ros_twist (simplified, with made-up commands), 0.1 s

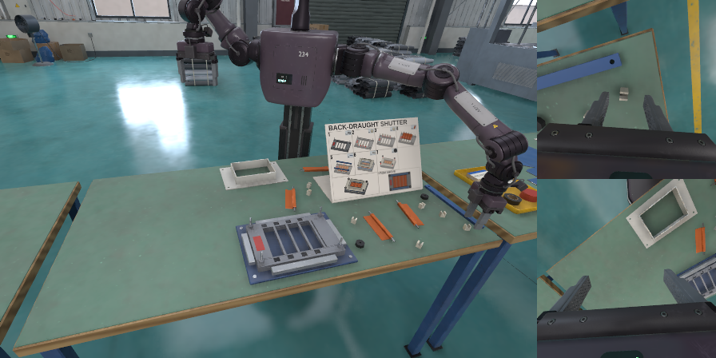R 344 -293 1213, 0 0 -100, 0 100 0, 110. L 379 695 848, 0 0 -100, 99 15 0, 51. Base. Camera 1248 183 1449, -82 -20 -54, -25 97 3

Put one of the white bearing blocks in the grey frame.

right_twist: {linear: {x: 0.000, y: 0.000, z: 0.000}, angular: {x: 0.00, y: 0.00, z: 0.00}}
right_gripper: {position: 0.110}
left_twist: {linear: {x: 0.000, y: 0.000, z: 0.000}, angular: {x: 0.00, y: 0.00, z: 0.00}}
left_gripper: {position: 0.029}
cmd_vel: {linear: {x: 0.000, y: 0.000}, angular: {z: 0.00}}
